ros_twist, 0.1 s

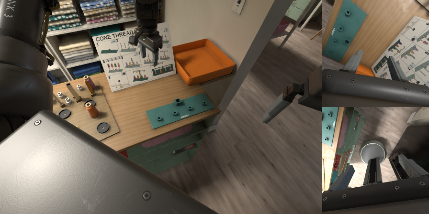R 362 -136 1269, 0 0 -100, 0 -100 0, 110. L 568 348 1122, 4 5 -100, 28 96 5, 63. Base. Head 29 54. Camera 114 36 1527, 51 29 -81, 49 -87 0

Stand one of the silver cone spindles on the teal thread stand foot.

right_twist: {linear: {x: 0.000, y: 0.000, z: 0.000}, angular: {x: 0.00, y: 0.00, z: 0.00}}
right_gripper: {position: 0.110}
left_twist: {linear: {x: -0.061, y: 0.218, z: -0.051}, angular: {x: 0.21, y: -0.06, z: -0.92}}
left_gripper: {position: 0.028}
cmd_vel: {linear: {x: 0.000, y: 0.000}, angular: {z: 0.00}}
head: {pan: 0.00, tilt: 0.00}
